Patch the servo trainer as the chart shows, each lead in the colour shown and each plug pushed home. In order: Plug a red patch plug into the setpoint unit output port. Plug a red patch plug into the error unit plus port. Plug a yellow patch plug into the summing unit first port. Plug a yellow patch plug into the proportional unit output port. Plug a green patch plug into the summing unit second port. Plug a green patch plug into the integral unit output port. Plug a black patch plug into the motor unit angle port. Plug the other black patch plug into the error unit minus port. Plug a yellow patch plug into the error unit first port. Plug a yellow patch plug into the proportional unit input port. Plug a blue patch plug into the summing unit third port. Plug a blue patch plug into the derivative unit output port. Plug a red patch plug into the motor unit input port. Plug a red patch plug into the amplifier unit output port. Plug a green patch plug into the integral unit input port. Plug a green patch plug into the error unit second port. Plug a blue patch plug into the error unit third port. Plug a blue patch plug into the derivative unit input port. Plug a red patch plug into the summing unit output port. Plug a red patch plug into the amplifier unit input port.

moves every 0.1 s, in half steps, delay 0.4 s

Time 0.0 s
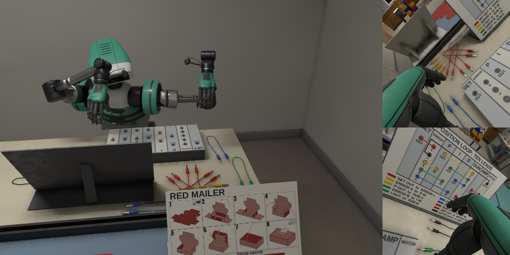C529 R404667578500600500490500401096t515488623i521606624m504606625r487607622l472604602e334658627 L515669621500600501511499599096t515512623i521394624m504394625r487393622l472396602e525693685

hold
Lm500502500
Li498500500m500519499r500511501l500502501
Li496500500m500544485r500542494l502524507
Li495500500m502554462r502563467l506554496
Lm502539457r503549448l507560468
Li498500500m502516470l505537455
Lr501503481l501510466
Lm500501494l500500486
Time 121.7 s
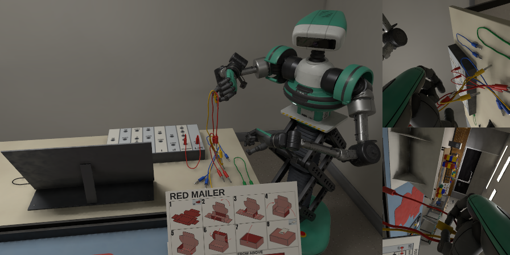C529 R522634549418544463541500409001t518535606i518557608m506545563r489542556l478542551e544650660 L557691549410544499501500400018t517476607i517430608m506456574r490460566l479461559e678689535

R480518498503514491500 L511492494501498499500
R467530497504524487500 L518488490500494497500
R459538494504530484500 L524486484500492497500
R453542494504534482500 L525484482500492497500
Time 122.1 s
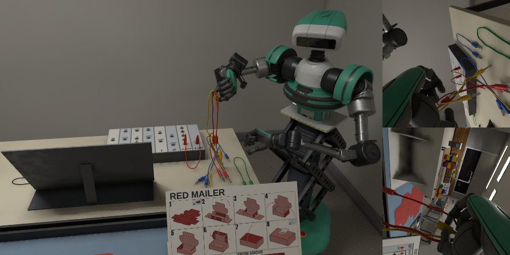C529 R522634549418544464540500408001t518535606i518557608m506545563r489542556l478542551e544650660 L557691549410544499501500400018t517476607i517430608m506456574r490460566l479461559e678689535

R453542494504534482500 L526484484500492497500
R459538494502532480500 L526484484500492497500
R469536492499532480500 L525486482501492496500
R477534489498530479500 L524484484501492496500
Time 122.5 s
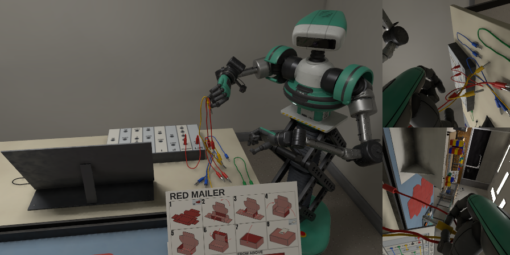C529 R514642548418554480523499403001t518535606i518557608m506545563r489542556l478542551e546651656 L562689547411546495505500400018t517476607i517430608m506456574r490460566l479461559e681688534

R485534486495530476500 L525482485500492497500
R488532486492530476500 L526484484500490497500
R487532488494530478500 L525484482500490497500
R487532488494528478500 L524484484500492497500
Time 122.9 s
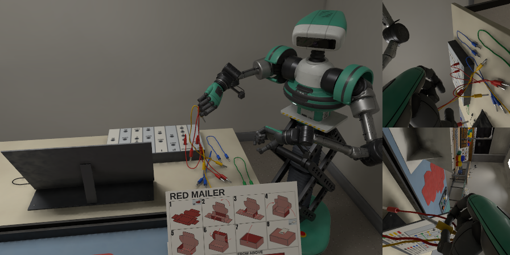C529 R506651548425566500499499400001t518535606i518557608m506545563r489542556l478542551e548651649 L567686543413548490511500401018t517476607i517430608m506456574r490460566l479461559e687686532

R487532488494528478500 L524484484500494497500
R487534488494530478500 L521488487501494496500
R487532488494530478500 L514490491
R487532488491528478500 L507496496500498500500
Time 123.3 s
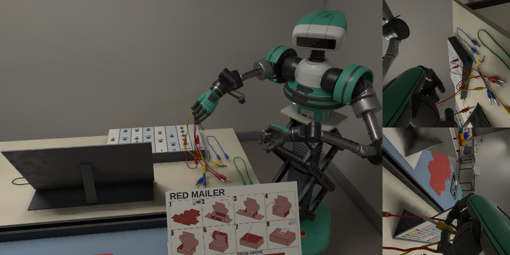C529 R504658545439578512476497403001t518535606i518557608m506545563r489542556l478542551e552650641 L572682539415550484518500402018t517476607i517430608m506456574r490460566l479461559e693683531

R488530486489528476500 L504498498500498500500
R494528486485526478500
R502524483480524481500
R507524484477522481500t502516491i504484490r500501500
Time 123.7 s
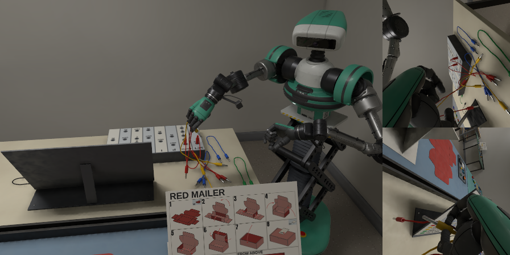C529 R502666543457588520455498411001t518535606i518557608m506545563r489542556l478542551e556648633 L576680537416552482522500402018t517476607i517430608m506456574r490460566l479461559e697681530

R507524484477522481500t501512494i502488493r500501499
R505524483477522481500t501508496i502491495m500500499
R507524481477522481500
R508524483475524479500t502509495
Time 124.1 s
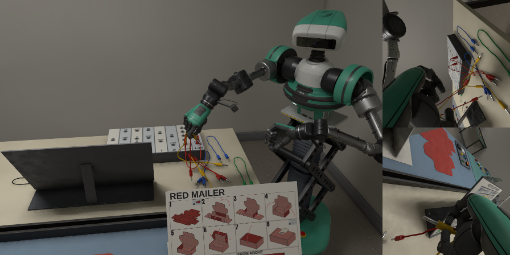C529 R502673539475596515439497421001t518535606i518557608m506545563r489542556l478542551e561646627 L576680536417552481522500403018t517476607i517430608m506456574r490460566l479461559e697681530

R507524484475524479500m500500501
R507524484475522479500
R507526484477522481500
R508526483477522481500
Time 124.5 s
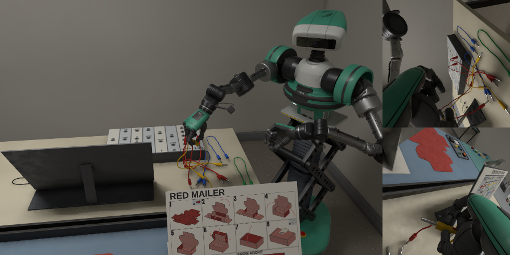C529 R504678535491600501426494433001t517534606i520557609m506545562r490543555l478542551e562648626 L576680536417552481522500403018t517476607i517430608m506456574r490460566l479461559e697681530

R509526484475522479500
R509524484474522481500
R510524487473520482500e496534516
R511520486470516485500
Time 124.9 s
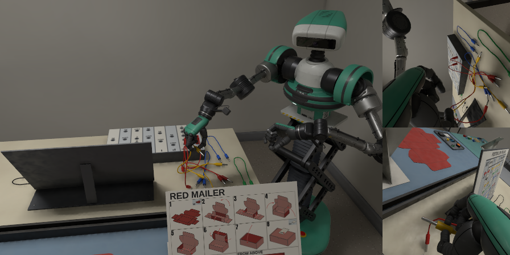C529 R506684531505599484415496448001t518534606i519557608m506545563r490543555l478542551e563652626 L576680536417552481522500403018t517476607i517430608m506456574r490460566l479461559e697681530

R511518488468514487500
R514516488466512487500
R514514488464512488500
R514514488463512490500t501510495i501490494r500500501
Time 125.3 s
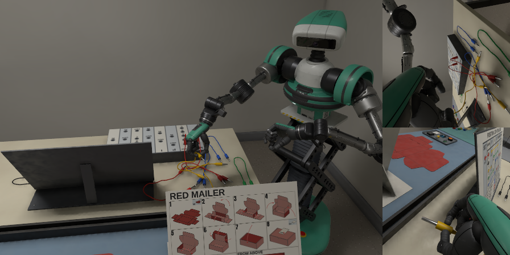C529 R508689527514592464408499462001t518534606i519557608m506545563r490543555l478542551e563659628 L576680536417552481522500403018t517476607i517430608m506456574r490460566l479461559e697681530

R514514488464512488500t501509496i501491495
R514510488464510488500t501510495i502490495
R512502490463508490500i502491495
R511488494463506493500t501509496e511532521
